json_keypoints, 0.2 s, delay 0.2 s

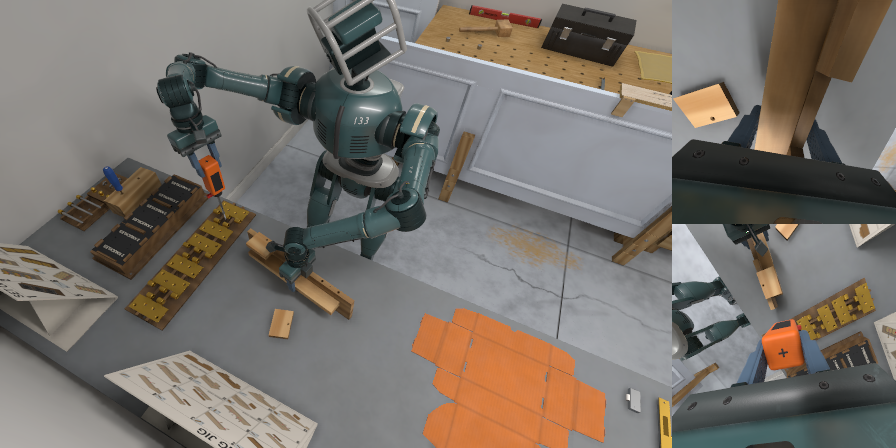R 467 -217 397, 5 16 -99, 96 -27 1, 42. L 496 51 61, 3 0 -100, -99 17 -3, 58. Base. Camera 929 385 1067, -54 -26 -80, -46 89 2
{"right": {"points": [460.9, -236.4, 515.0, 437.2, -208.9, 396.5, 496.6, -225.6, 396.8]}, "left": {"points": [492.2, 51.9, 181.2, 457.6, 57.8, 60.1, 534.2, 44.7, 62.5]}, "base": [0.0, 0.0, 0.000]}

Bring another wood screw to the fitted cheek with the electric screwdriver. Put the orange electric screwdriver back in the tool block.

{"right": {"points": [458.5, -143.7, 519.5, 433.4, -120.6, 401.6, 485.4, -121.7, 401.8]}, "left": {"points": [490.4, 52.2, 176.3, 475.7, 55.6, 55.7, 513.3, 49.1, 57.0]}}
